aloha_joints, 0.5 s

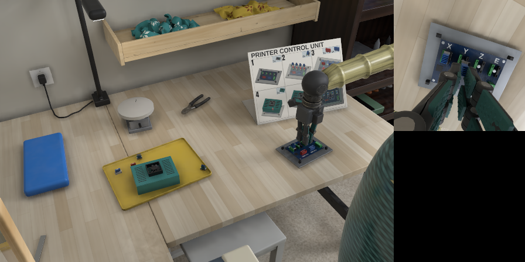R joints 118 72 55 134 90 78 73, 518 -318 77, 1 0 -100, -22 -98 0, 8. Torso joints 548. Camera 22 687 958, 57 -54 -62, -70 -71 -4
[2.057, 1.254, 0.962, 2.346, 1.567, 1.361, 1.270, 0.07, 0.548]

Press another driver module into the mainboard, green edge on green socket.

[2.033, 1.248, 0.943, 2.341, 1.535, 1.333, 1.274, 0.00, 0.548]
